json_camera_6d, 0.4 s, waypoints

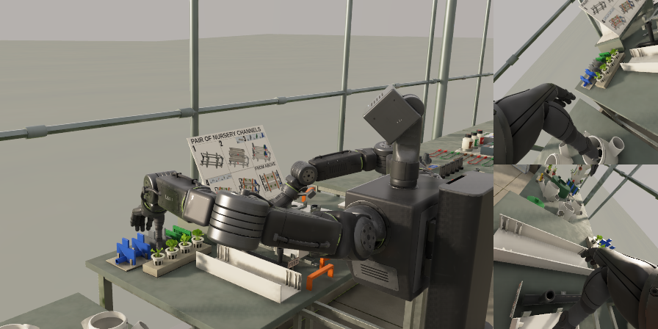R 91 206 1647, -1 97 24, -95 6 -30, 81, tips 13 -27 93, 18 105 94, 3 106 95, -11 106 91, -25 102 74. L -234 178 1291, -8 93 35, 47 35 -81, 81, tips 13 10 103, 18 -89 104, 3 -90 105, -11 -90 102, -24 -88 86. Base. Camera 1545, 2 -97 -24
{"right": {"position": [0.091, 0.206, 1.647], "rotation": [0.304, 0.227, -0.925, -0.953, 0.064, -0.297], "gripper": 0.081, "thumb": [0.013, -0.027, 0.093], "index": [0.018, 0.105, 0.094], "middle": [0.003, 0.106, 0.095], "ring": [-0.011, 0.106, 0.091], "little": [-0.025, 0.102, 0.074]}, "left": {"position": [-0.234, 0.178, 1.291], "rotation": [0.880, -0.097, 0.465, 0.467, 0.351, -0.812], "gripper": 0.081, "thumb": [0.013, 0.010, 0.103], "index": [0.018, -0.089, 0.104], "middle": [0.003, -0.090, 0.105], "ring": [-0.011, -0.090, 0.102], "little": [-0.024, -0.088, 0.086]}, "base": [0.000, 0.000, 0.000]}

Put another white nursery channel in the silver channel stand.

{"right": {"position": [0.013, 0.250, 1.579], "rotation": [0.738, 0.171, -0.653, -0.674, 0.165, -0.720], "gripper": 0.081, "thumb": [0.013, -0.027, 0.093], "index": [0.018, 0.105, 0.094], "middle": [0.003, 0.106, 0.095], "ring": [-0.010, 0.106, 0.091], "little": [-0.025, 0.102, 0.074]}, "left": {"position": [-0.234, 0.178, 1.290], "rotation": [0.880, -0.098, 0.464, 0.467, 0.351, -0.812], "gripper": 0.081, "thumb": [0.013, 0.010, 0.103], "index": [0.018, -0.089, 0.104], "middle": [0.003, -0.090, 0.105], "ring": [-0.011, -0.090, 0.102], "little": [-0.024, -0.088, 0.086]}, "base": [0.000, 0.000, 0.000]}
